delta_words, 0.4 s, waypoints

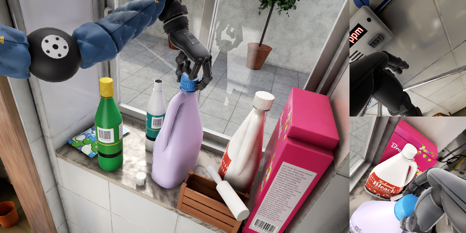R 77 276 583, -1 100 4, 82 3 -57, 38, tips 8 15 122, 25 68 123, 6 71 122, -14 43 56. L -756 154 881, 0 100 0, -40 0 -92, 96, tips 17 13 122, 29 -106 123, 6 -107 125, -18 -107 121. Camera 630, 6 56 82, 99 -11 0

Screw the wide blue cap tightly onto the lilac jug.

R down 22 near 5 tipnear 1 tipleft 1 close 15t513544486i499486497m500483496r500500500 L right 2 up 1 near 1 tipaway 0
